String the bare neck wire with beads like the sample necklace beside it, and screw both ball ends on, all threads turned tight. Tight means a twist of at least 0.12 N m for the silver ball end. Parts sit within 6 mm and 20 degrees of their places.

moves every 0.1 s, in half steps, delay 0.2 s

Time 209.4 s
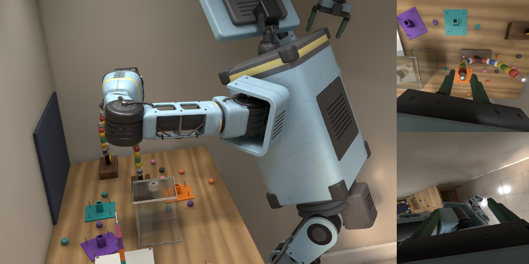C522 R614571664472594519596527508110e554529663 L442635578500600500503500600037e450588501

L539440480
L560442468
L573448460
L576458459
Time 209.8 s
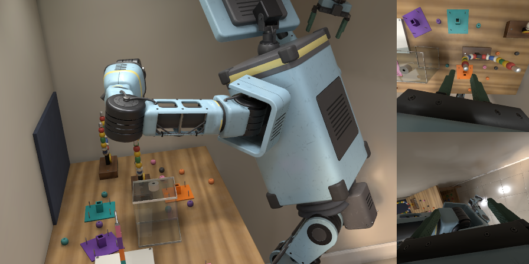C522 R614571664472594519596527508110e554529663 L448625574500600500502500600037e453583497

L561476466
L541494478
L521502488
hold
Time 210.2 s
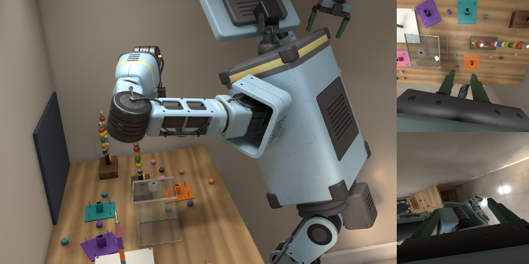C522 R614571664472594519596527508110e554529663 L462618566500600500502500600037e456582491

hold
hold
hold
hold
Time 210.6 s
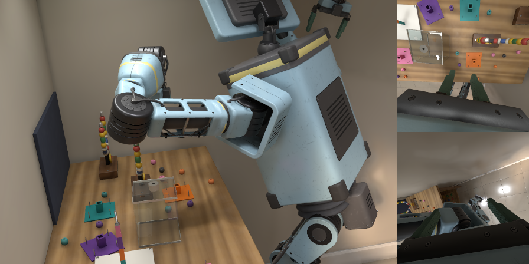C522 R614571664472594519596527508110e554529663 L464618565500600500502500600037e456582490

hold
hold
hold
hold
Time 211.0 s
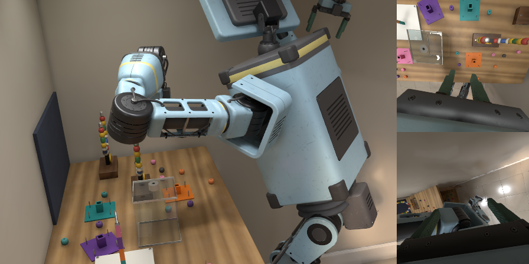C522 R614571664472594519596527508110e554529663 L464618565500600500502500600037e456582490

hold
hold
hold
hold
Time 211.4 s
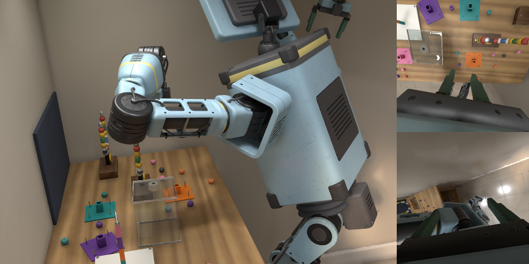C522 R614571664472594519596527508110e554529663 L464618565500600500502500600037e456582490

done
